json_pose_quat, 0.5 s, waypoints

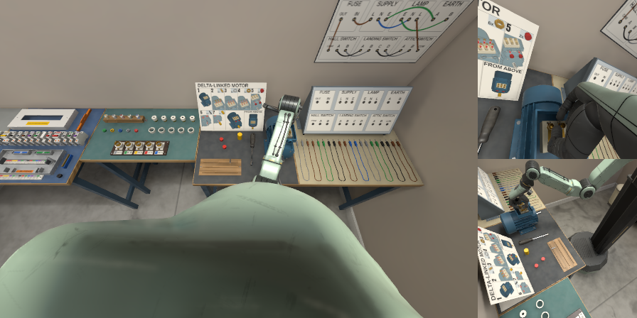R 717 -12 202, -13 5 -99, 96 -25 -13, 4, tips 22 39 129, 24 73 130, 8 53 89, -14 48 79. Base. Camera 92 20 914, 46 15 -88, 31 -95 0
{"arm": {"position": [0.717, -0.012, 0.202], "rotation": [0.056, -0.789, -0.611, 0.036], "gripper": 0.004, "thumb": [0.022, 0.039, 0.129], "index": [0.024, 0.073, 0.130], "middle": [0.008, 0.053, 0.089], "ring": [-0.014, 0.048, 0.079]}, "base": [0.000, 0.000, 0.000]}

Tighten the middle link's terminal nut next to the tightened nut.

{"arm": {"position": [0.722, -0.021, 0.201], "rotation": [0.033, -0.578, -0.815, 0.027], "thumb": [0.022, 0.040, 0.129], "index": [0.024, 0.072, 0.130]}}
